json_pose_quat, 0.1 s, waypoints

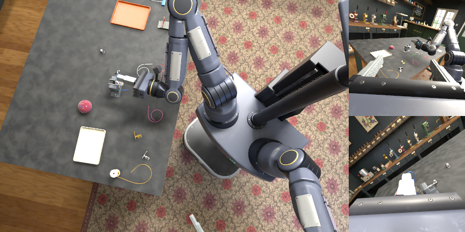R 304 -507 140, 50 -87 0, -75 -43 -50, 0. L 509 22 235, -24 -97 -7, -96 23 13, 110. Camera 374 -132 960, -14 -14 -98, -72 69 1
{"right": {"position": [0.304, -0.507, 0.140], "rotation": [0.184, 0.500, -0.501, 0.682], "gripper": 0.000}, "left": {"position": [0.509, 0.022, 0.235], "rotation": [0.563, 0.486, -0.547, 0.385], "gripper": 0.110}}

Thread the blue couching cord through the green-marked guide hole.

{"right": {"rotation": [0.186, 0.501, -0.503, 0.679]}}
